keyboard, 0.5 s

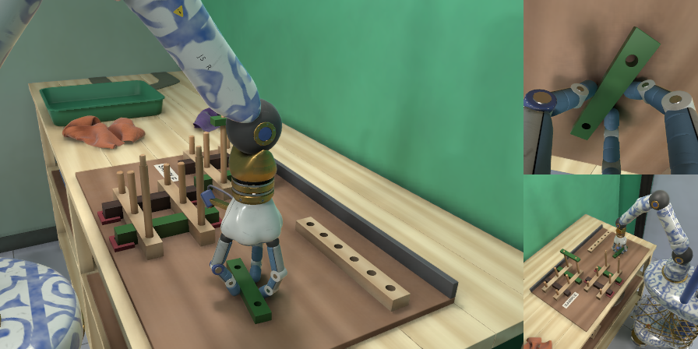R -6 444 602, 0 100 0, 94 0 35, 32, tips 0 -25 147, 20 13 147, -19 12 147. Base. Camera 472, 1 40 92, 100 -2 0

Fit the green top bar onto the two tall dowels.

> a1 r21 e1 x19 thumb 0 6 -1 index -4 -5 -1 middle 2 -4 0
